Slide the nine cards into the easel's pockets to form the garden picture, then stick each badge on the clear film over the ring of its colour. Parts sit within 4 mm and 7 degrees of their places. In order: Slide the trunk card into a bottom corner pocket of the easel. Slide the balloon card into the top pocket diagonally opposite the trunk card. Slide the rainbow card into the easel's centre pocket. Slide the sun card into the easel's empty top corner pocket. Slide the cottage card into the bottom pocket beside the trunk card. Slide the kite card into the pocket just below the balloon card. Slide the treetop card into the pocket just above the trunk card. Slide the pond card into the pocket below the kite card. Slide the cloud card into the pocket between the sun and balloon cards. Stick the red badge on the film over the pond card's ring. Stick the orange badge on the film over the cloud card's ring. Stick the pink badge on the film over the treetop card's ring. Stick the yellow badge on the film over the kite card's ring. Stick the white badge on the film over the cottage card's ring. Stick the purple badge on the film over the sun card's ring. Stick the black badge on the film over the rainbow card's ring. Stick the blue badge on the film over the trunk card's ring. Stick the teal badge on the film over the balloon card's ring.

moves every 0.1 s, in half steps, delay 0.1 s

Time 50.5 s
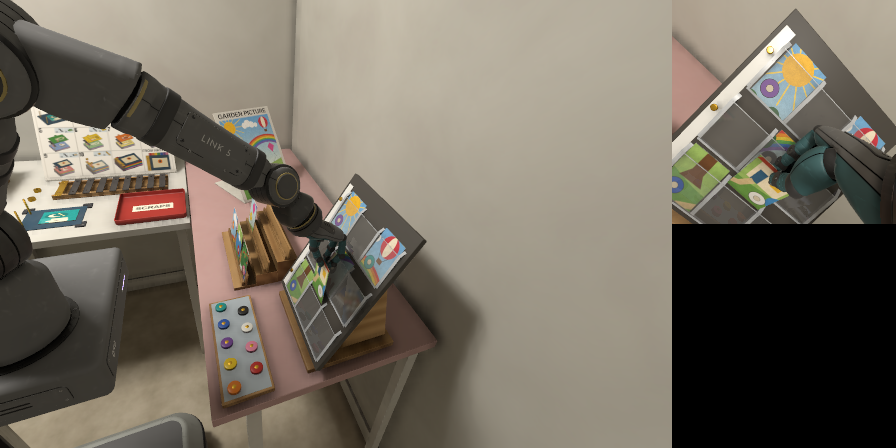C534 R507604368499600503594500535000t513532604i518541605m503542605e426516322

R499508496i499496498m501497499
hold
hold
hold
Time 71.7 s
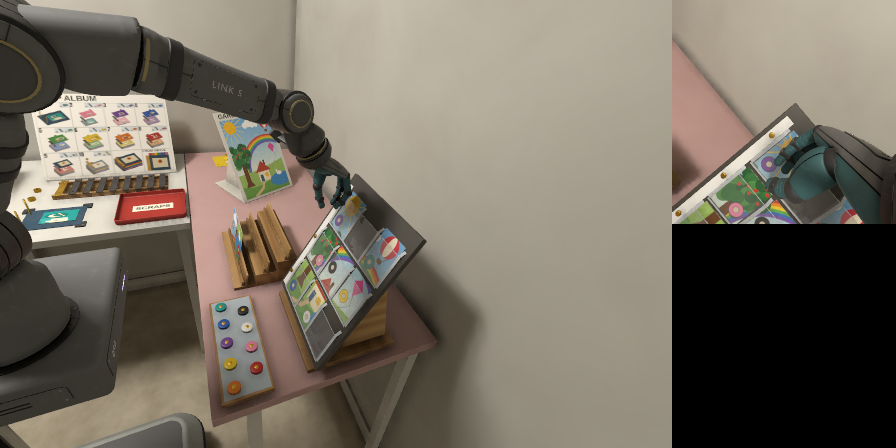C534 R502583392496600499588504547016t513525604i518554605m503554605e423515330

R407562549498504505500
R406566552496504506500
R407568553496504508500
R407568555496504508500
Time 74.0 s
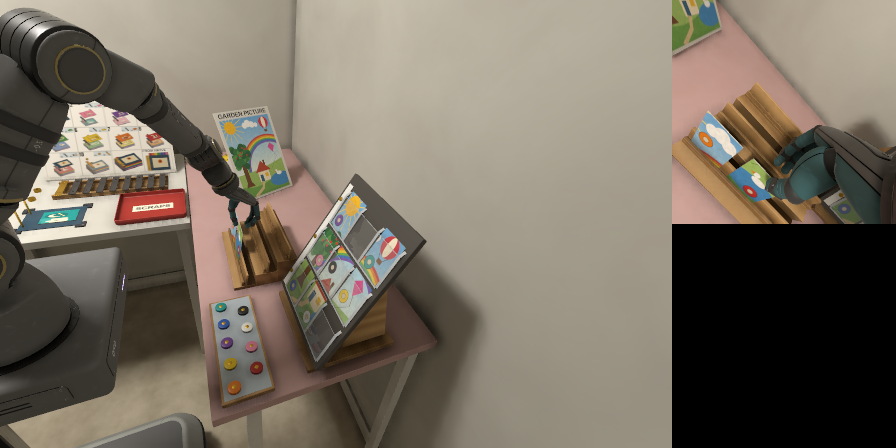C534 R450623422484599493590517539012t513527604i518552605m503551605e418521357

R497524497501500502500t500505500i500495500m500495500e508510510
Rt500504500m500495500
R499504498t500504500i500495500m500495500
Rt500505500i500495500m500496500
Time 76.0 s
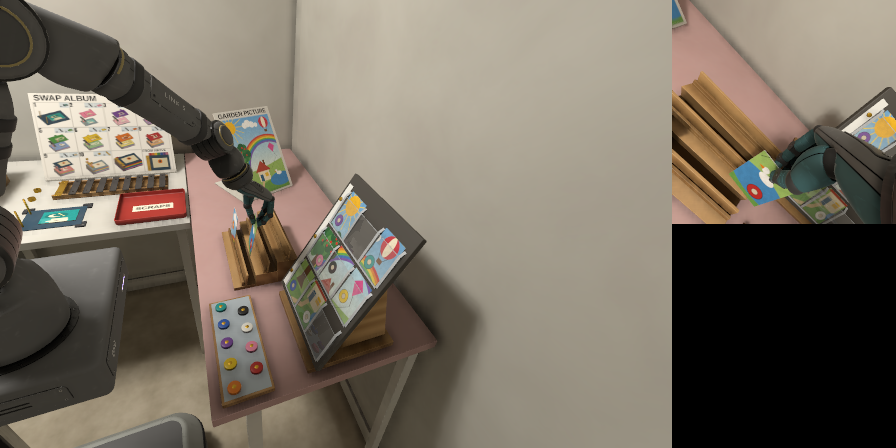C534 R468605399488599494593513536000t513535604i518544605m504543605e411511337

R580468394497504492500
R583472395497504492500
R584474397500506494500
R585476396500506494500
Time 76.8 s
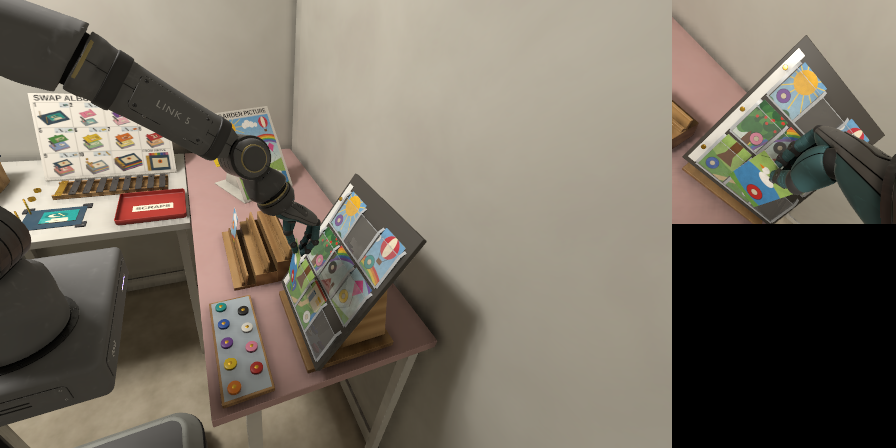C534 R496597365496600494595506530000t513535604i518544605m504543605e413510327

R582500421500504494500
R566508442
R549514461
R530512478
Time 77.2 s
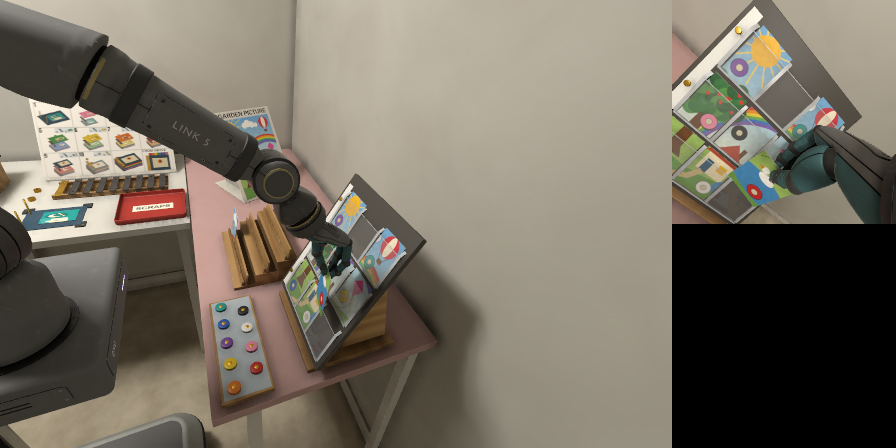C534 R510597352498600494596503528000t513535604i518544605m504543605e421513324

hold
hold
hold
hold
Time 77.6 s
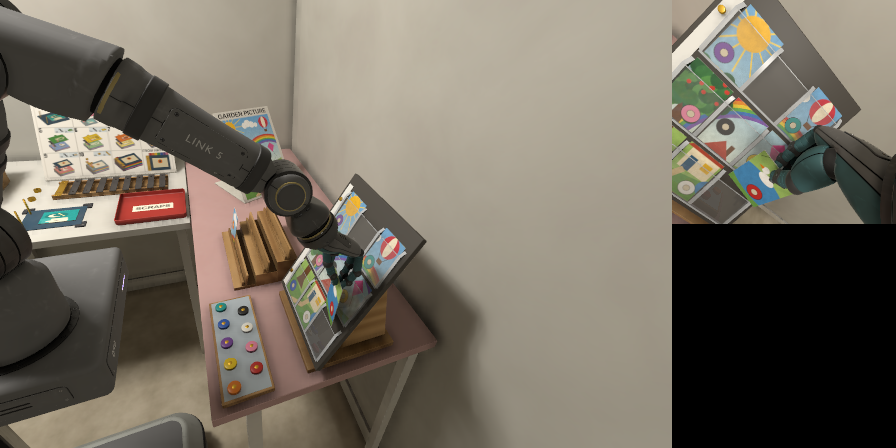C534 R512598351499600494596503528000t513535604i518544605m504543605e422514324

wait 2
R501514502499484498500
R501524502499472496500
R503530503499474496500
R503524503
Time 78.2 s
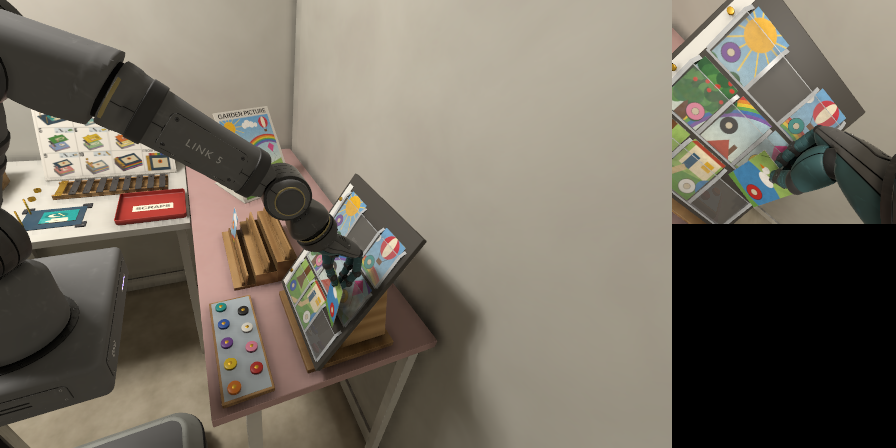C534 R512601351500600493593502537000t513535604i518544605m504543605e424515321

R500516506
R498510507500496500500
R501506504505490502500
R506506498510482505500
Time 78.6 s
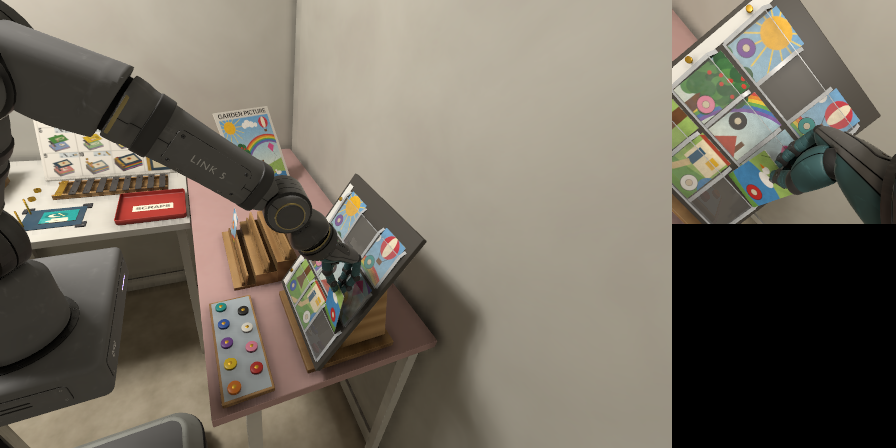C534 R512603352502600493591501541000t513535604i518544605m504543605e426516320

R506506493510484503500
R504508494
R499506498
hold
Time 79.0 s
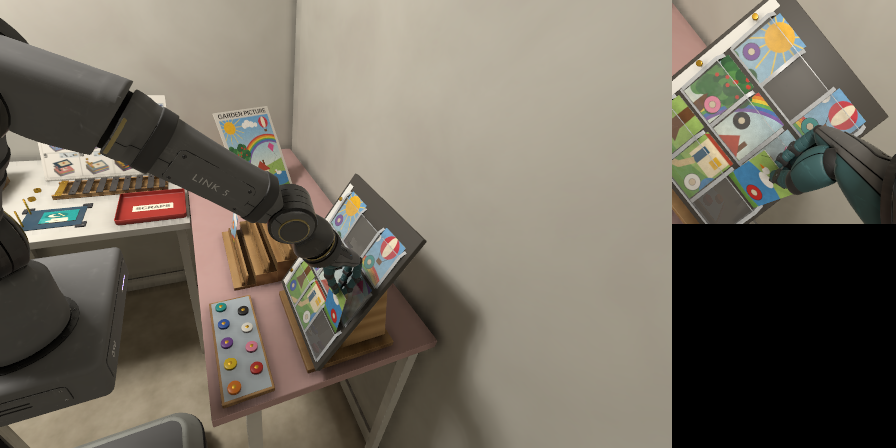C534 R513605351500600498588501548000t513535604i518544605m504543605e428518314

hold
hold
R499506496500498500500t500507498i499495498m500497498
R496510495t500502499i500498499m500499499
R496512495t500499500i500501500m500501500
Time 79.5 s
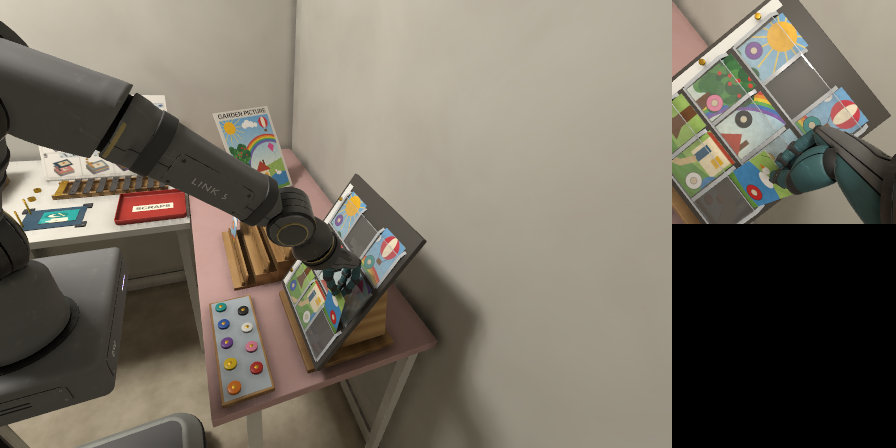C534 R513606351500600498587501549000t513534604i518544605m504543605e428518314

Rt500499500i500502500m500502500
R500498500t500499500i500502500m500502500
R502490499t500498500i500503500m500503500
R503480501t500494500i500505500m500507500
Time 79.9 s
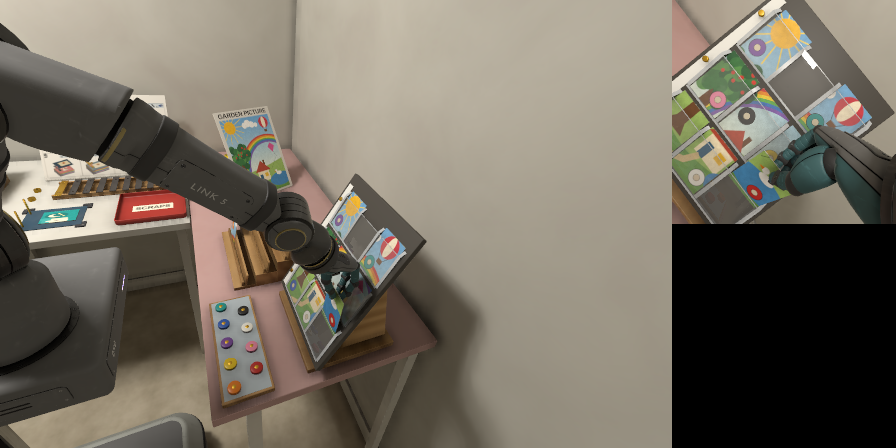C534 R512606351500600498587501549001t513532604i518547605m504546605e428518314

R501472502t500493500i500507500m500508500e490494495
R490472512
R473480525t500496500
R452492550501502502500
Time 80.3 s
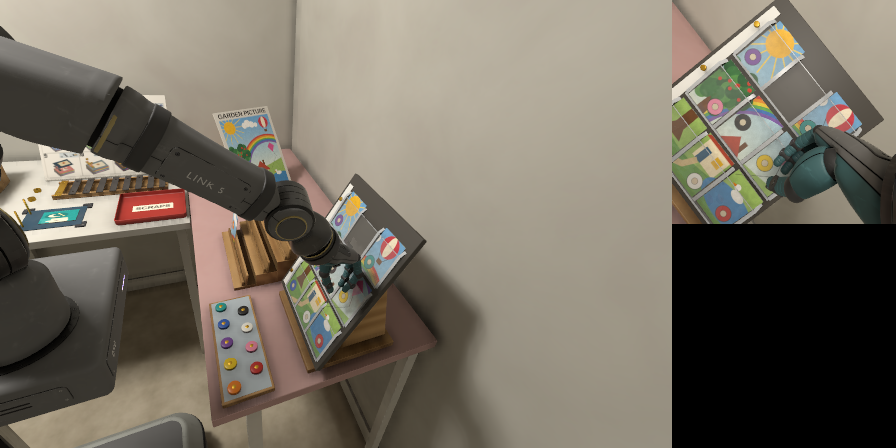C534 R511602352501600498587501549015t513526604i518554605m503554605e426516314

R435504573500502504500
R426512589498504505500
R423518597498504505500
R422520601498504505500
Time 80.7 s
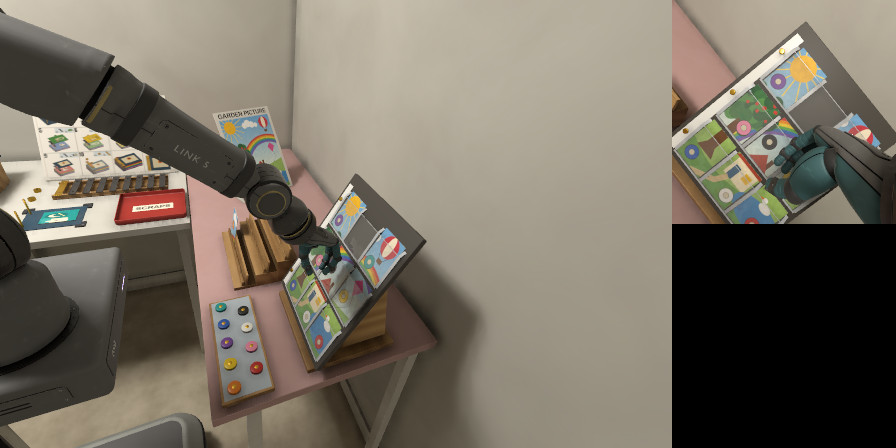C534 R499603366498600497588503547016t513525604i518554605m503554605e420512323

R423520603498502505500
R423520605498502507500
R423522605498504507500
R424522607498504507500
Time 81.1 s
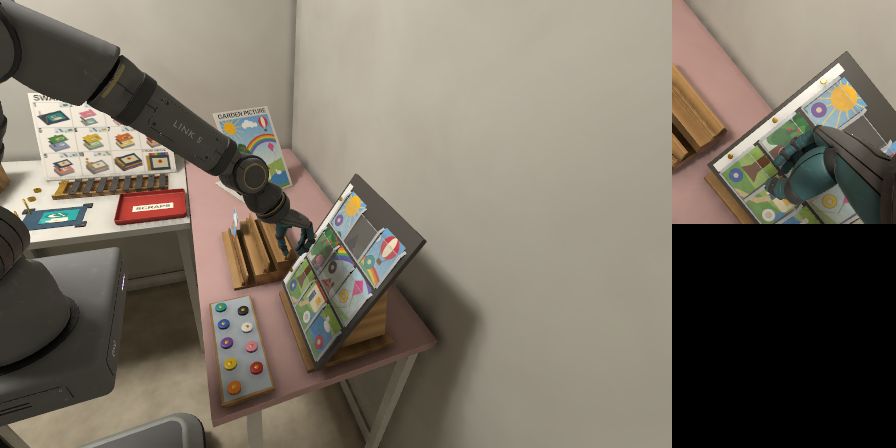C534 R486607383495600496589507546016t513525604i518554605m503554605e416511334

R424522607498504505500
R426520606498504505500
R426522606498504507500
R426522606498504507500
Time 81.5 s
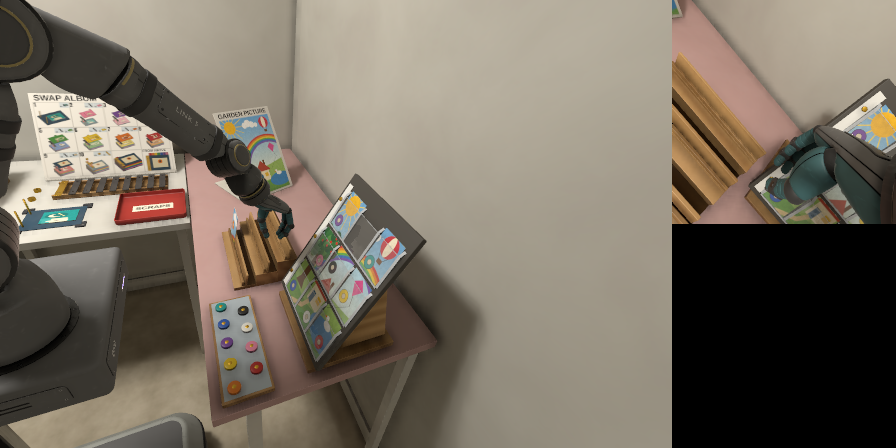C534 R473611401491599494589510543017t513525604i518554605m503554605e414513343

R425522604498504507500e500522553
R425520604e501526555
R425520604500504504500
R425520604500502506500
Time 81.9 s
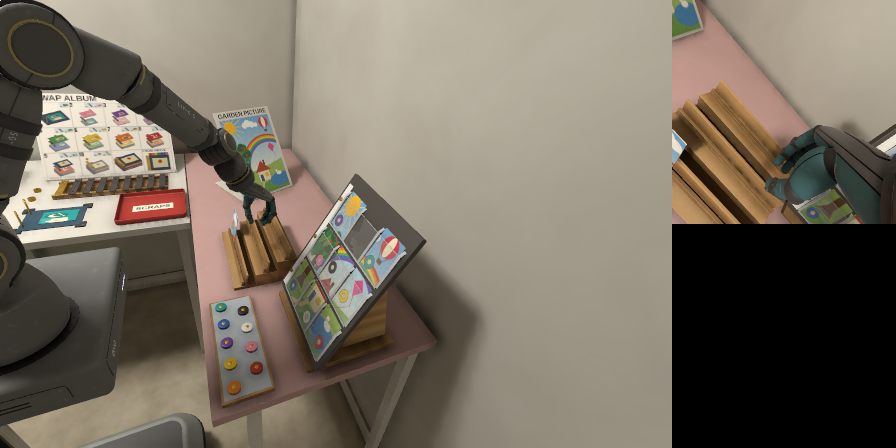C534 R460614419488599493590514541017t513525604i518554605m503554605e414517353

R425522604500504506500
R430522594500502504500
R439524582500502504500
R452526560
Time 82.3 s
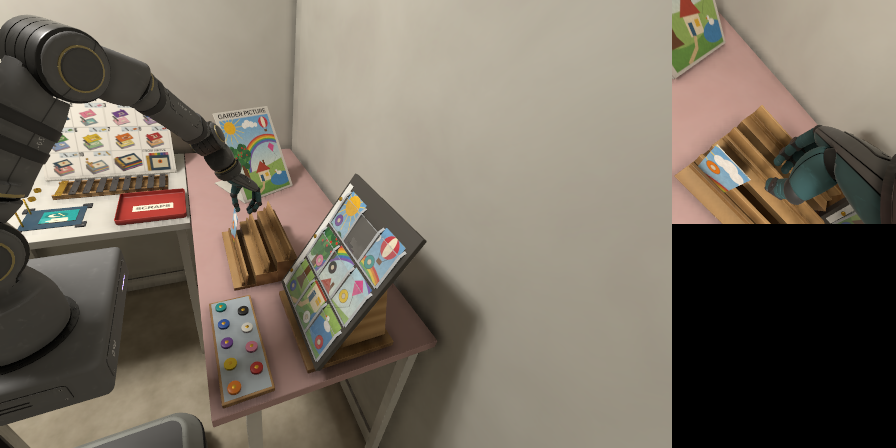C534 R447618436485599493590517540017t513525604i518554605m503554605e413524364

R466528540
R480520520
R492510507
hold
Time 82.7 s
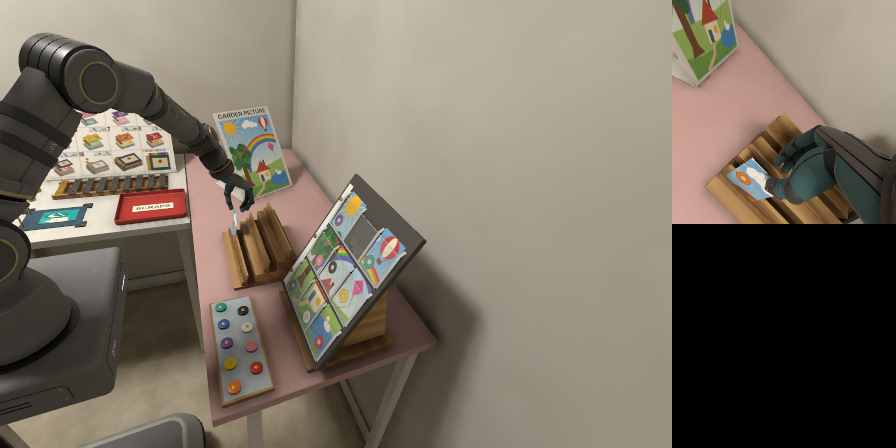C534 R442622441484598493590518539017t513525604i518554605m503554605e412528368

hold
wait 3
R501514497t500505500i500495500m500495500
R499530496500502500500
R498534494i500495500m500495500
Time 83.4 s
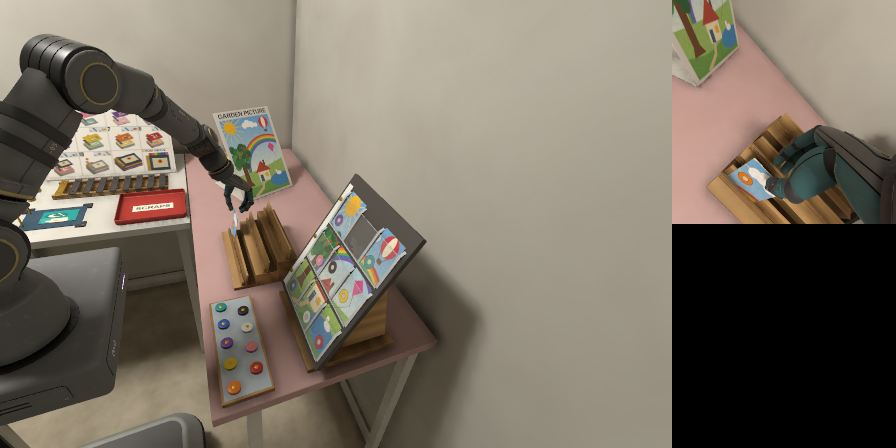C534 R442624441484598493590518539010t513528604i518551605m503550605e412529369

R499524496t500504500i500495500m500495500
R499512496t500504500i500495500m500495500
Rt500504500i500495500m500495500
Rt499504500i500495500m500495500
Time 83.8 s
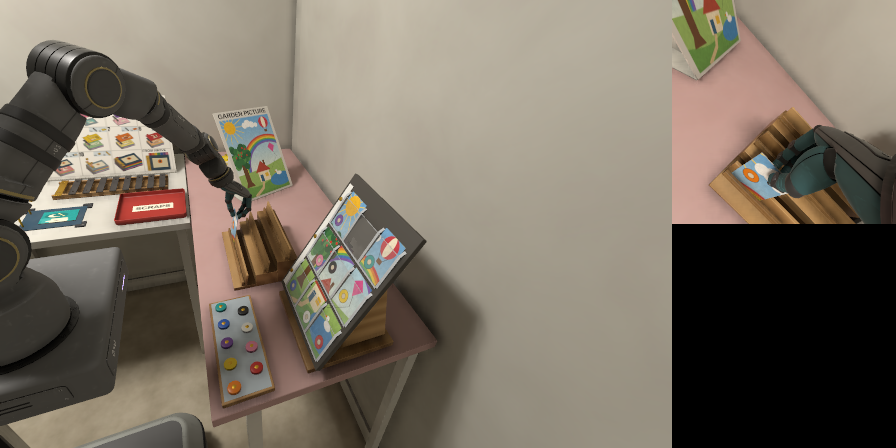C534 R442628441484598493590518539000t513532604i518545606m503545605e411530370

Rt499504500m500497500
Rt500503499i499497499m500499499
R502498499t501508497i499496498m500498498
R504488499t501511495i499494496m500497497
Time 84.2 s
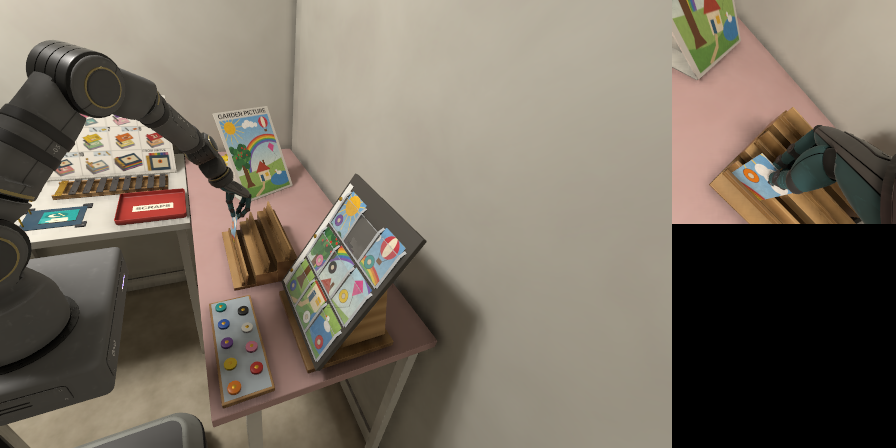C534 R442628441484598493590518539000t513533605i518543606m503544605e411530370

R504476500i499494497m500497498
R509456501t501510496i499493497m500496498
R511440502
R525424497499500498500
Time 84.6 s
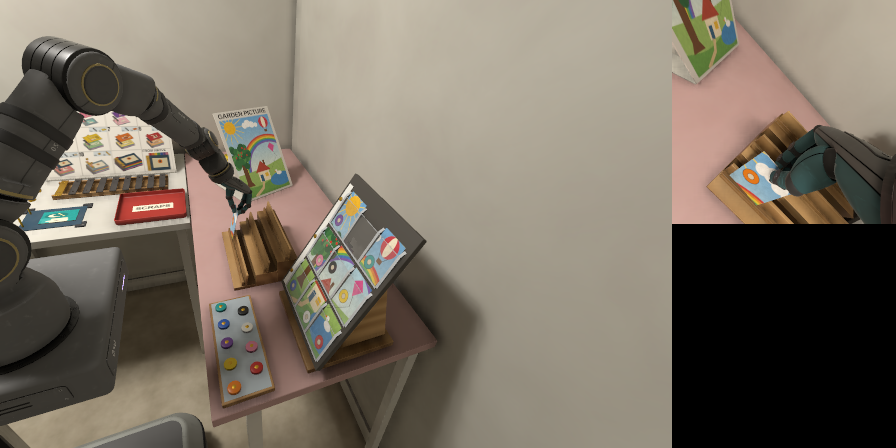C534 R443622441484598493590518539000t513534604i517543605m503543605e412528368

R538414488
R558408472499502498500
R573408456501504497500
R585412441500504496500
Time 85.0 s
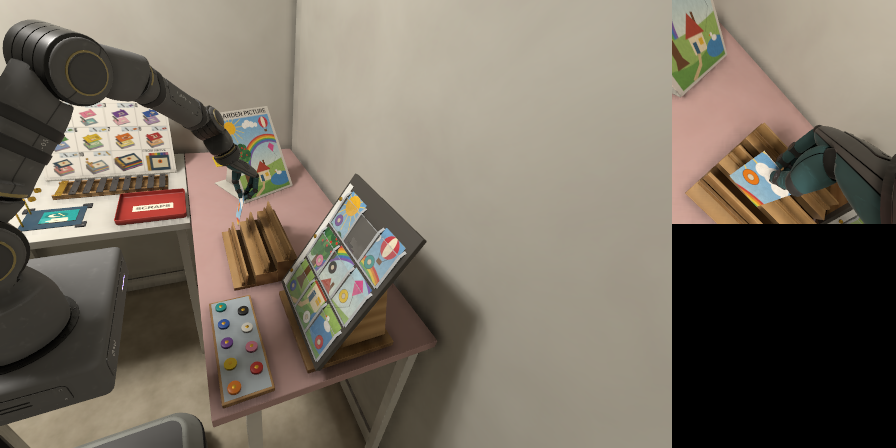C534 R451607438485599493591516538000t513534604i517543605m503543605e413522361

R589418435500504496500
R590422431498504494500
R591426428498504494500
R592428426498504494500
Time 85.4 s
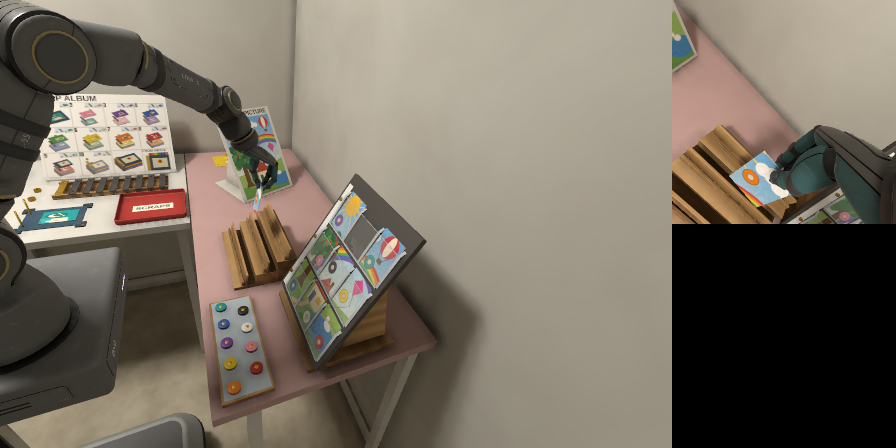C534 R466594427488599493592514536000t513534604i517543605m503543605e414517352

R591428424500504494500
R591430424
R591430422500504496500
R593432421500504494500
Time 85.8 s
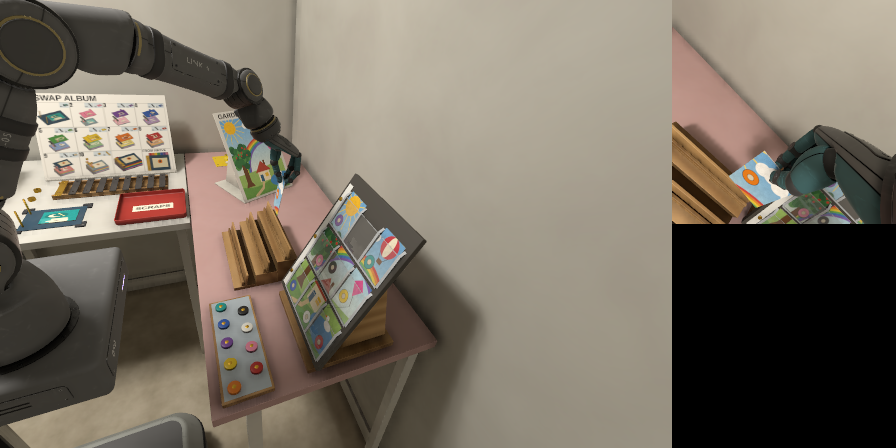C534 R482582414491599494593511534000t513534604i517543605m503543605e415515345

R593434421500504494500
R592436419500504494500
R594438419500504494500
R594438419500504494500
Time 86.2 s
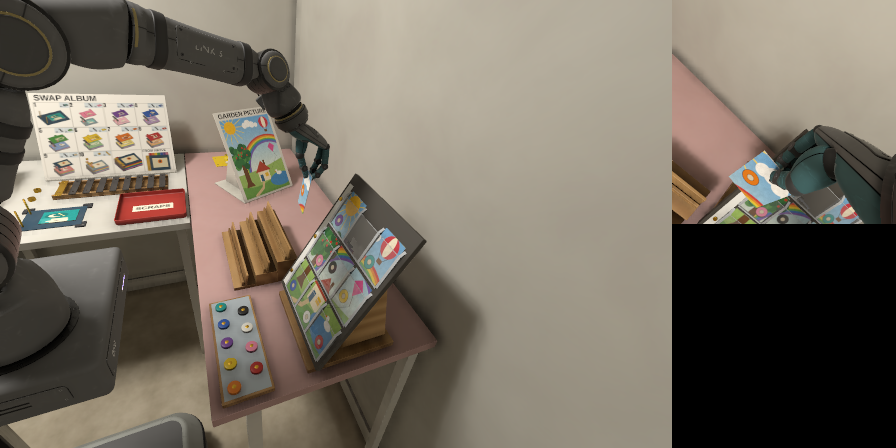C534 R498571401494600494595507532000t513534604i517543605m503543605e418514341

R594438419500504494500
R594440419500504496500
R594444419500504496500
R589452425500504496500
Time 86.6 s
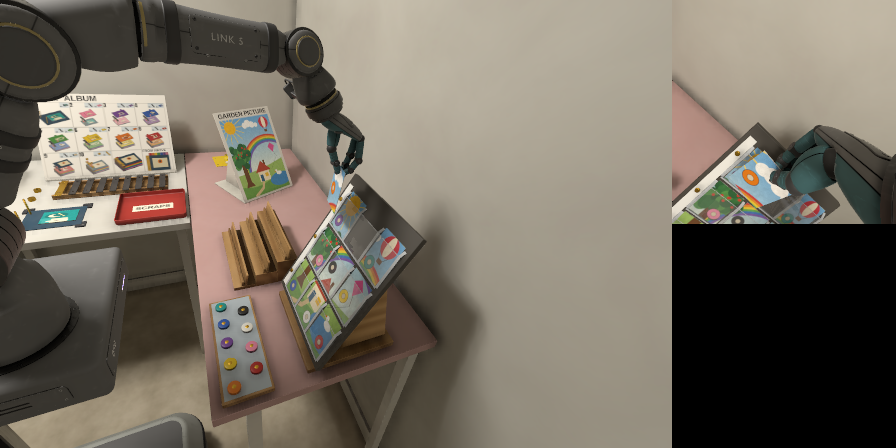C534 R514560388497600494595505530000t513534604i517543605m503543605e425517339

R581460432
R566474448499502496500
R552488462
R531498480
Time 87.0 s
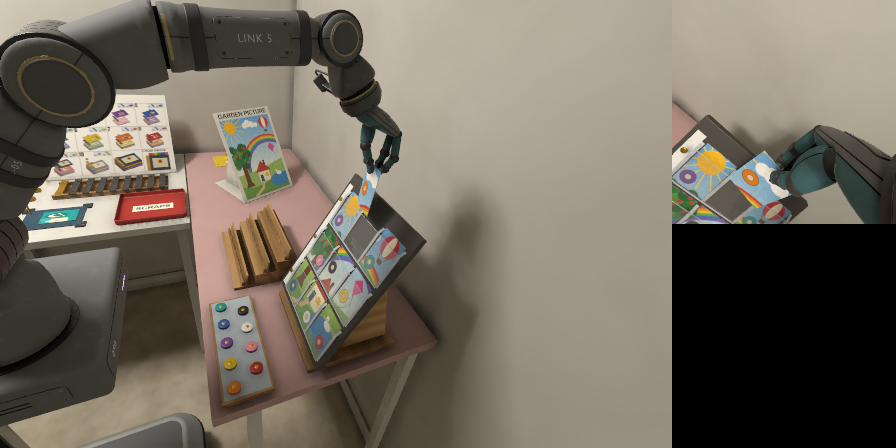C534 R526555378498600494596503528000t513534604i517544605m503543605e433522338

R516500490
hold
hold
Rt500510497i500492497m501497499
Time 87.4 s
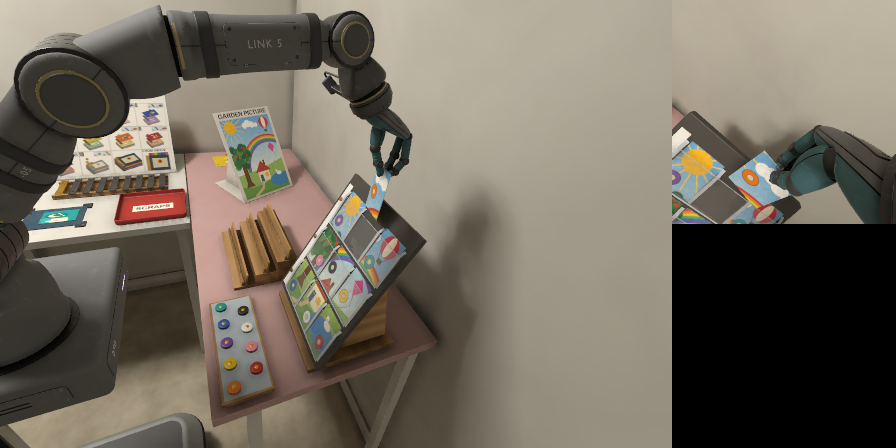C534 R528555377499600494596503528000t513534604i517544605m503543605e434524338

hold
hold
hold
R500512500503490497500
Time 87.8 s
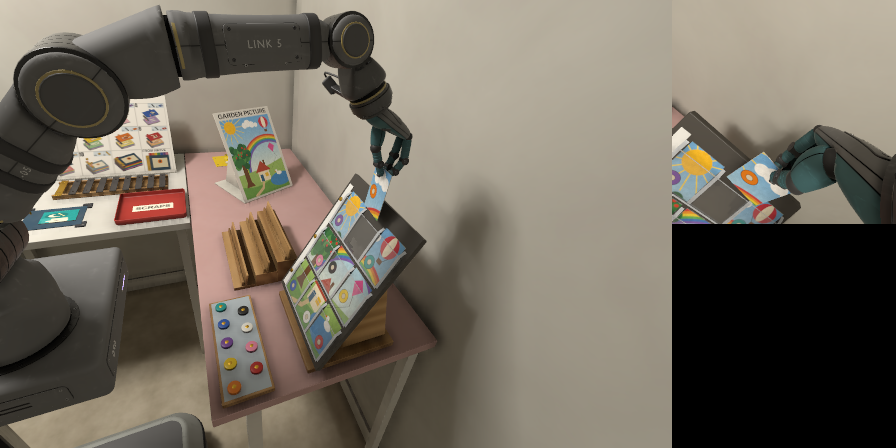C534 R528555377499600494596503528000t513534604i518543605m504544605e434524338

R501524502506480493500
R501530502
R503524503503488497500
R502516506502496499500
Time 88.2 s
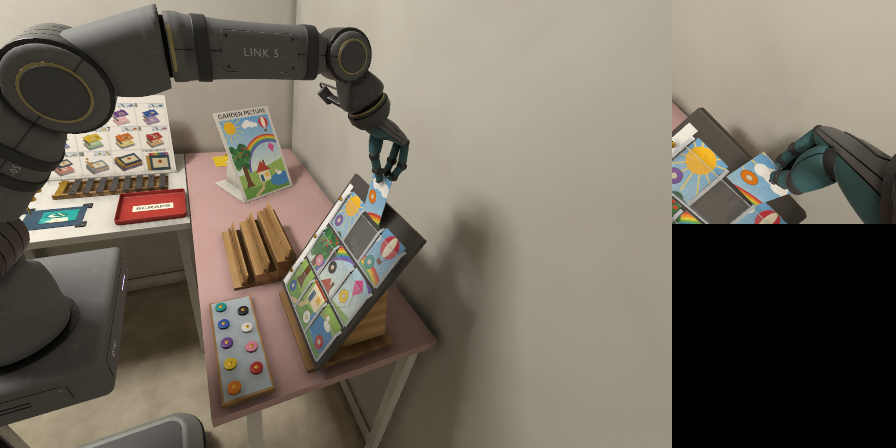C534 R528559377502600496593499537000t513534604i518543605m504544605e433522336

R500508506503496501500
R501504504506490504500
R506504498510482505500
R506508493510484503500
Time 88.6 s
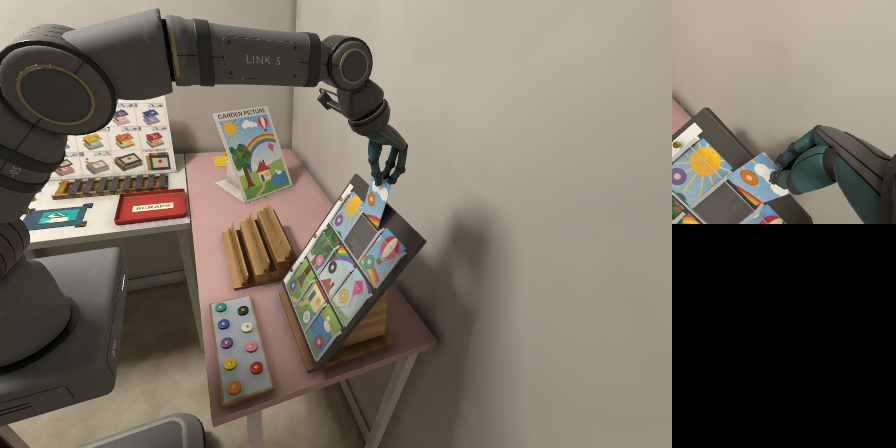C534 R528561378501600499591500542000t513534604i518543605m504544605e434522335

R502510493
hold
hold
hold
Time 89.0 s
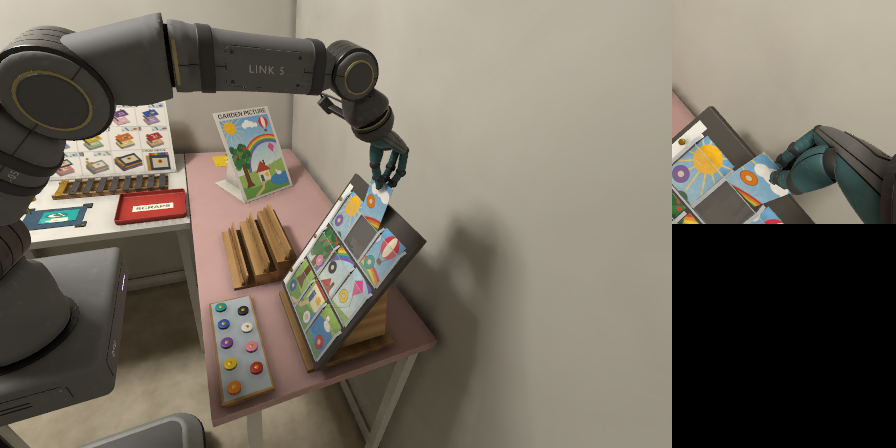C534 R528562378500600502589499545000t512534604i518543605m504544605e434522333

hold
R502496499
R504488500t501510496i499493498m500495498
R502484499495510498500
R499486498492520495500
R496488500488526490500
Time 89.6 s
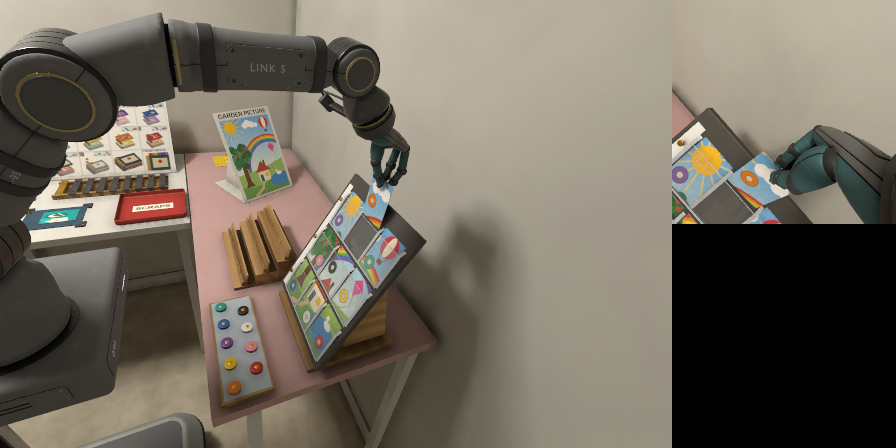C534 R529560378501600500590499543000t513534604i518543606m503543605e434522334

R495490498488528490500
R496498500491520493500
R500506500
R501510504
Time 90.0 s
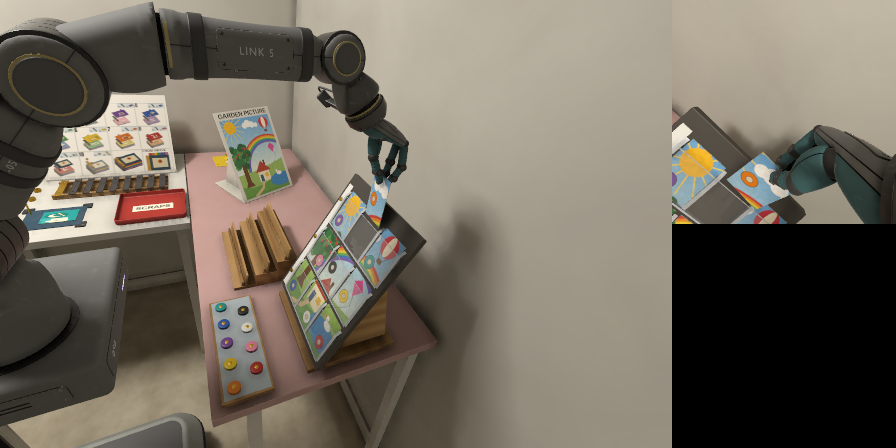C534 R528559377505600494595497530000t513534604i517543606m503543605e431520337

R500508506
R501506504504490500500
R506504498510482503500
R506506493510482503500
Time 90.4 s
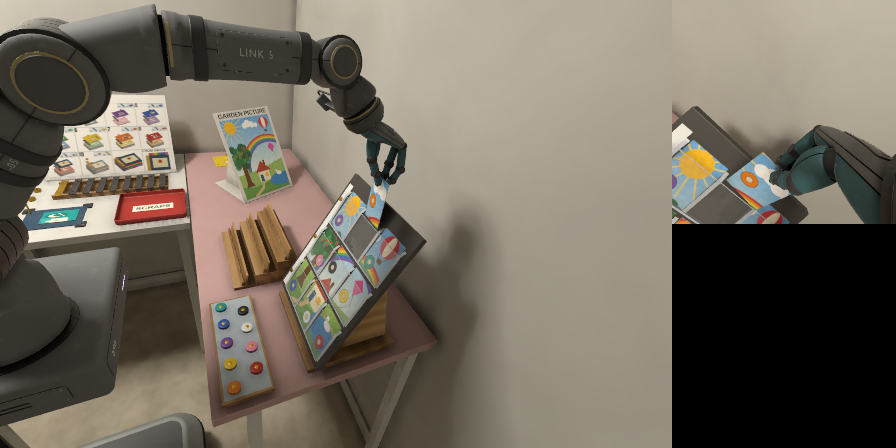C534 R528561378506600495595496532000t512534604i517543606m503543605e431521336

R504508492
R499508496
hold
hold
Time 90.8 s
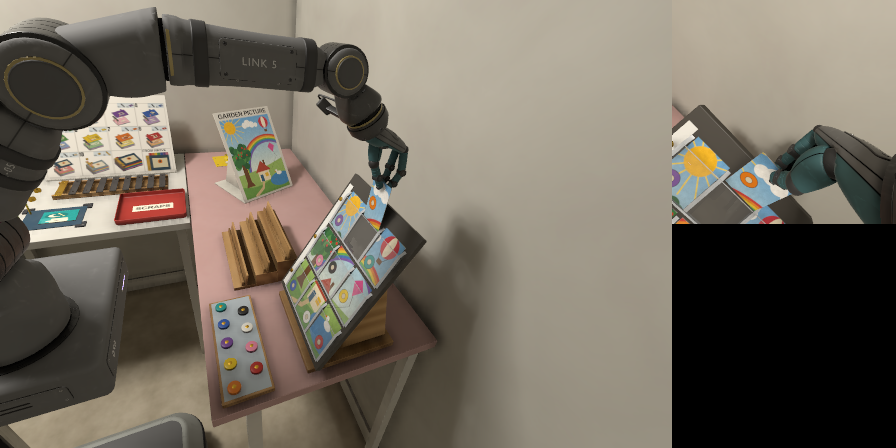C534 R529562378505600498593496538000t512534604i517543606m503543605e431520335

hold
R499506496504496500500t501508497i500495498m500497498
R498510494509492501500t500503499i500498499m500499499
R497510492509492501500t500499500i500501500m500501500
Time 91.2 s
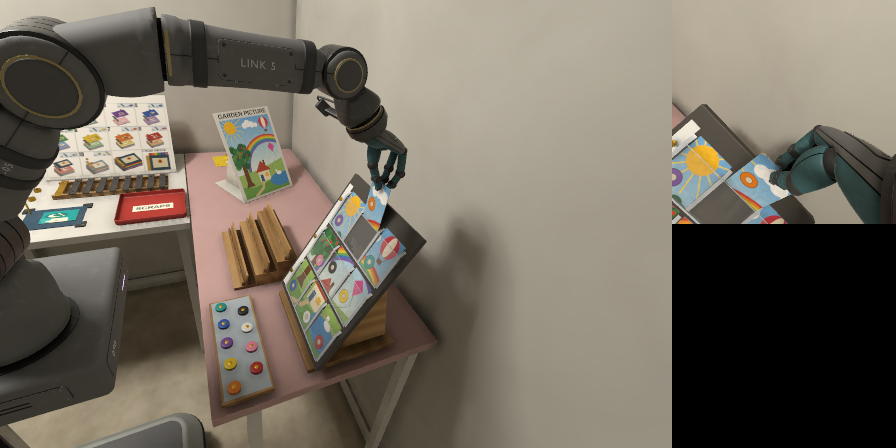C534 R528563378505600500592496539000t513533604i518543606m503543605e431520334

Rt500499500i500501500m500501500
R499498498t500498500i500502500m500502500
R502490499t500498500i500503500m500503500
R503480501t500494500i499507500m500507500
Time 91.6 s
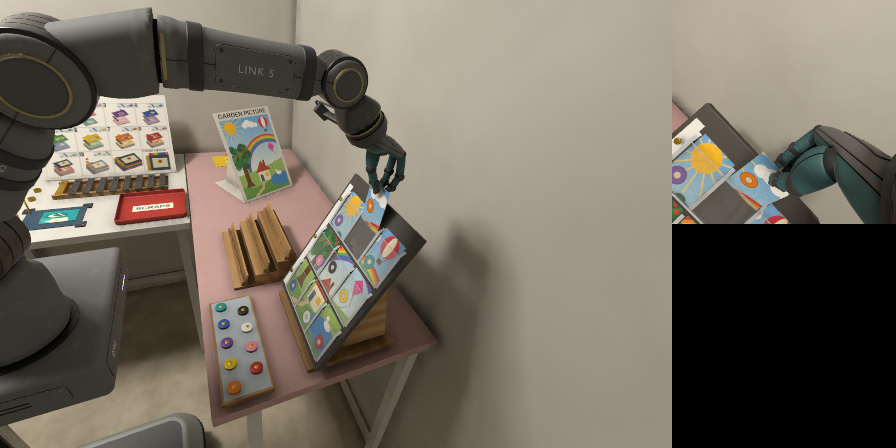C534 R528563377504600503591495541002t512531604i518545606m503545605e431520332

R502468499t500493500i500509500m500509500
R485454493t500495500
R469446486
R469458486
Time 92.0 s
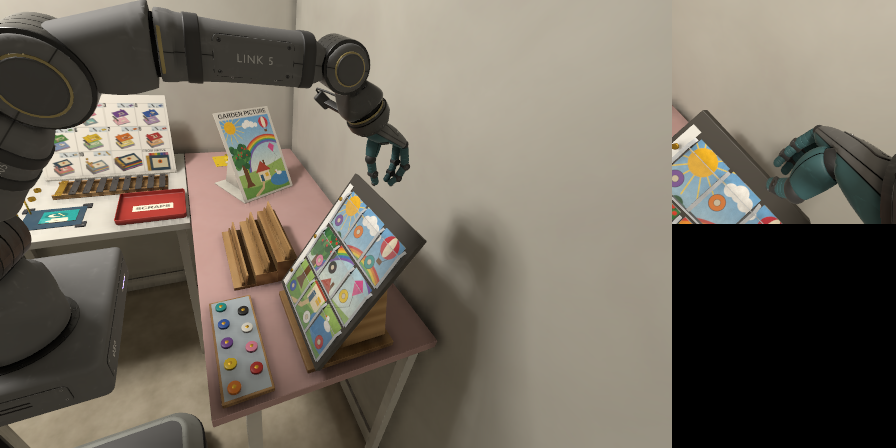C534 R526557376504600503591495541016t512525604i518554606m503554605e429518332

Rm501500500
hold
hold
hold
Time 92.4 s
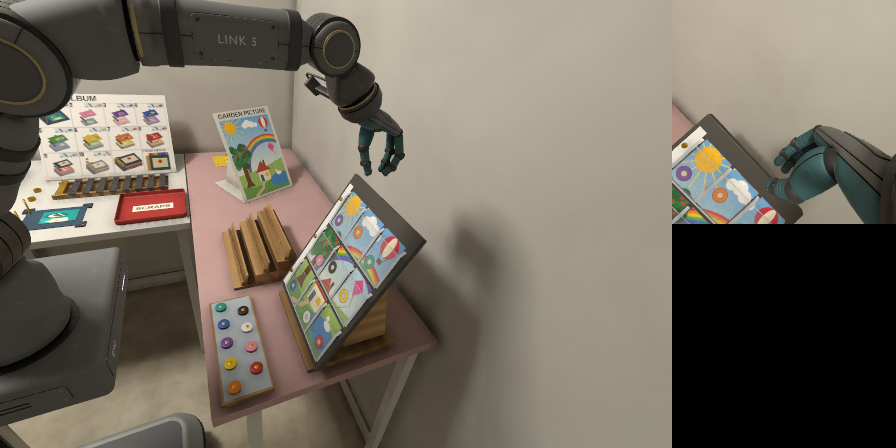C534 R524554375504600503591495541017t512525604i518554606m504554605e427517331

R502498495499500498500
R512500485493502492500
R524500472485502482500e495496493
R537498456474500471500e491494493
R547492442466498459500e487492494
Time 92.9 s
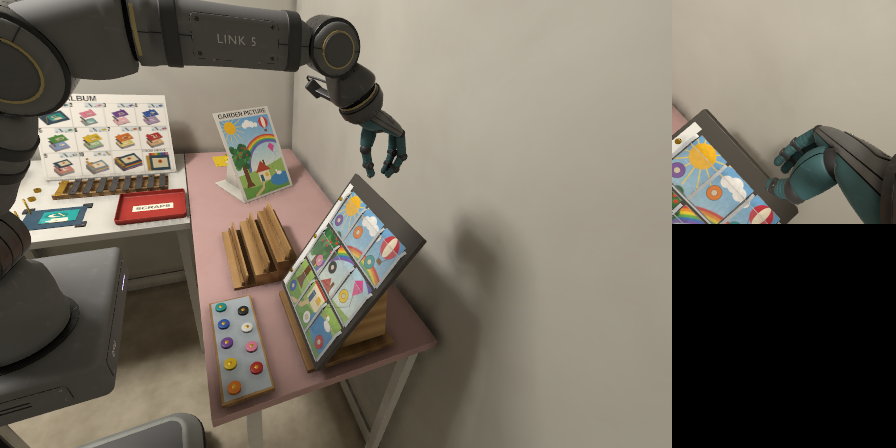C534 R526554372510599498591492541017t512525604i518554606m504554605e427516331

R552484434455494448500e482490496
R554474433446486441500e478488498
R551464441439474437500e473486497
R542462457433462435500e471484498
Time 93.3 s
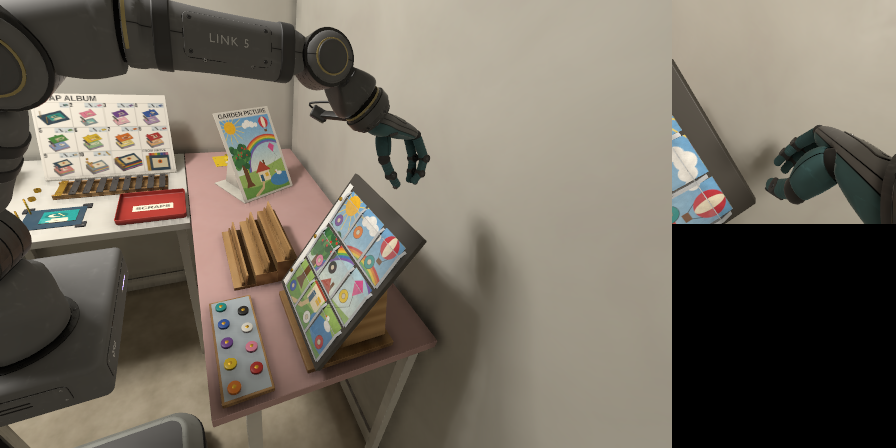C534 R536551361540588474584477549017t512525604i518554606m504554605e423515330

R524466478430448438500e468484495
R503480503427434446500
R479502523425422457500e464484494
R452532539425412470500e464484494
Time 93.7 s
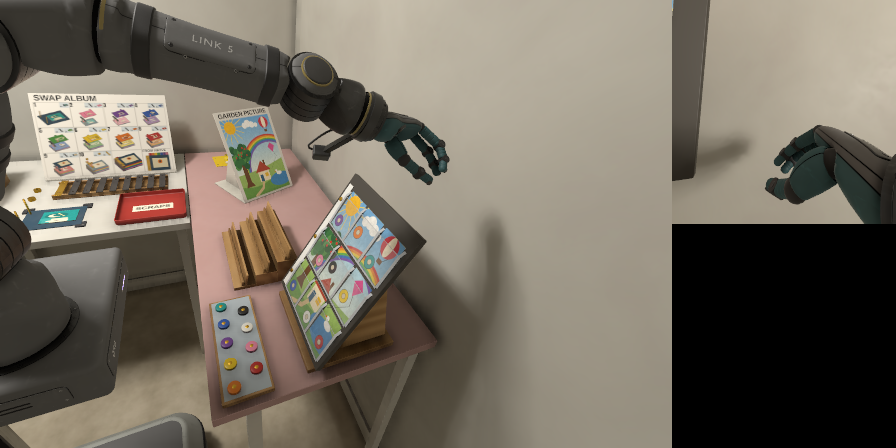C534 R541544357576553463554478581017t512525604i518554606m504554605e418512329

R421568546429406488500
R394600541433404503500
R370624524436404517500
R353636505441408530500
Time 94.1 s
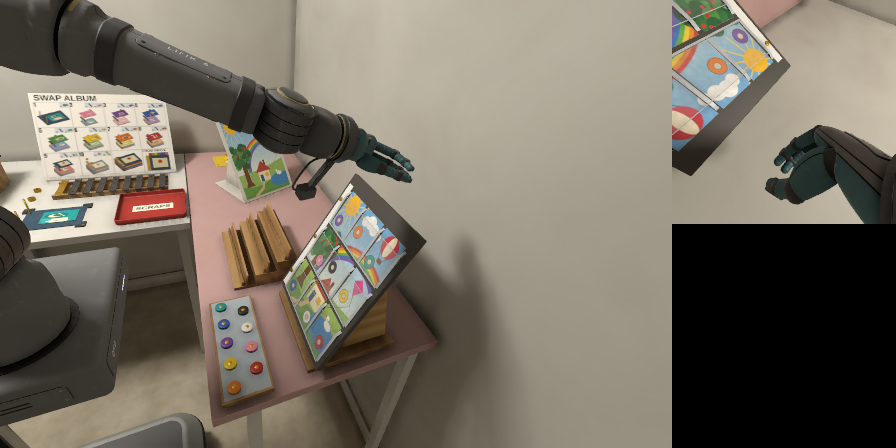C534 R528555365593536492503514599017t512525604i518554606m504554605e411509327

R341634486446416539500
R340624469453426545500
R348606458459438545500
R366586453466450542500
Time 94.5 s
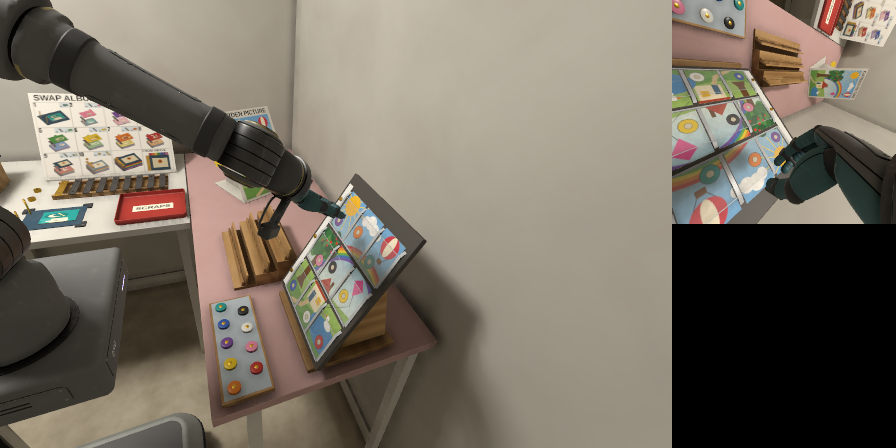C534 R501578364580556521452538579017t512525604i518554606m504554605e406508325

R390564455473460536500
R419544464479472529500
R451526476486482520500
hold
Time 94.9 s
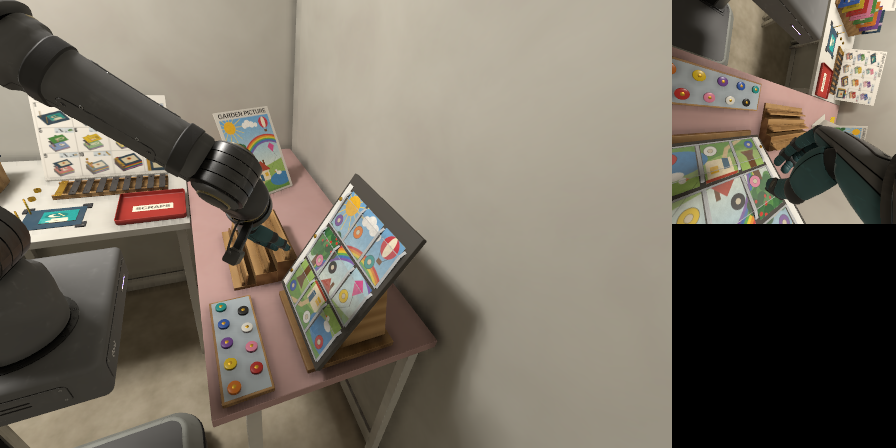C534 R482589357562574527429537560017t512525604i518554606m504554605e404507325

hold
hold
hold
hold
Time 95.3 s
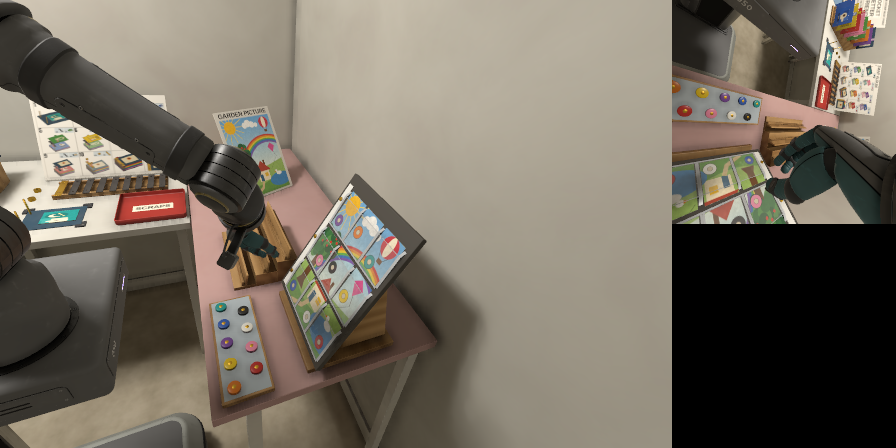C534 R480590356559576527426536557017t512525604i518554606m504554605e404507325

hold
hold
R503500501
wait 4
Rt500495501i499506501m500496497
Rt500484502i498518502m500486486
Rt500473501i496528500m501482470
